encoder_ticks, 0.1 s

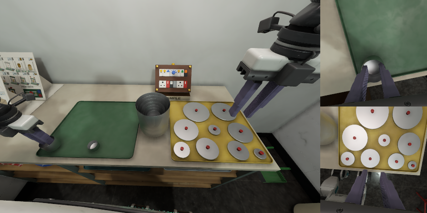R joints 123 50 -97 113 -64 98 -117, 380 -210 268, 0 0 -100, 0 -100 0, 32. L joints 118 101 -123 106 84 -87 7, 318 532 53, 0 0 -100, 0 -100 0, 27. Torso joints 356. Base. Head 6 46. Camera 150 8 506, 69 7 -72, 10 -100 0
3446,2619,939,3332,1324,3164,720,32,3396,3193,649,3253,3003,1059,2129,27,356,0,0,2048,2112,2572

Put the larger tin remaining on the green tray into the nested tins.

3446,2619,939,3332,1324,3164,720,32,3408,3193,702,3265,3020,997,2136,29,356,0,0,2048,2113,2572
